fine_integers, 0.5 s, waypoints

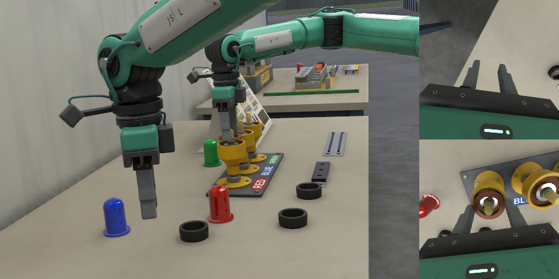R 636 -196 144, 0 0 -100, -1 -100 0, 57. L 603 406 181, 0 0 -100, 36 -93 -1, 34. Base. Camera 297 1076 442, 29 -93 -23, -96 -28 -8
63580,-19617,14443,-31370,204,37,5738,60315,40583,18125,-30841,-5708,4,3422,0,0,0

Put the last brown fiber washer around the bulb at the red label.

63580,-19617,13243,-31375,203,36,5382,60316,40517,18151,-30846,-5708,6,3422,2,35,1
